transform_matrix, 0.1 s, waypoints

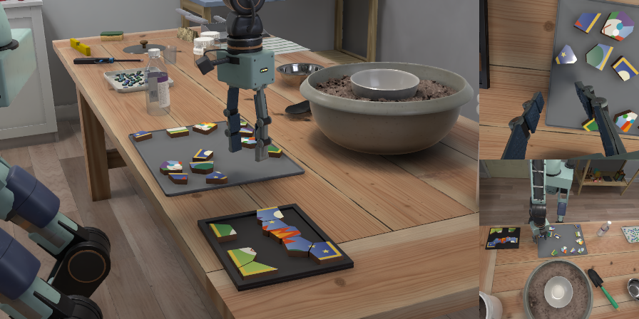R 496 10 69, 1 0 -100, -59 81 0, 61. Base. Camera 359 -1178 510, 9 93 -37, 99 -11 -3
matrix: -0.810 -0.587 0.005 0.496 -0.587 0.810 -0.002 0.010 -0.003 -0.005 -1.000 0.069; gripper: 0.061
base: 0.000 0.000 0.000

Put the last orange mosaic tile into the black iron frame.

matrix: -0.977 -0.215 0.006 0.513 -0.215 0.977 0.001 0.125 -0.006 0.000 -1.000 0.060
